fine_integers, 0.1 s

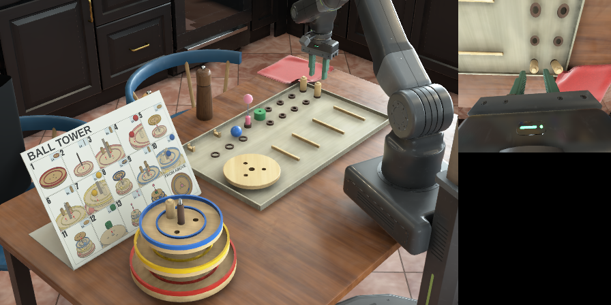R 682 -121 92, -1 0 -100, 89 45 -1, 36. Base. Camera -1066 1063 1152, 75 -37 -55, -44 -90 -1
68159,-12105,9209,-16454,-26682,33,3586,0,0,0

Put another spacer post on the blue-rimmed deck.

68447,-12505,8651,-16574,-26700,-23,3586,2,5,0
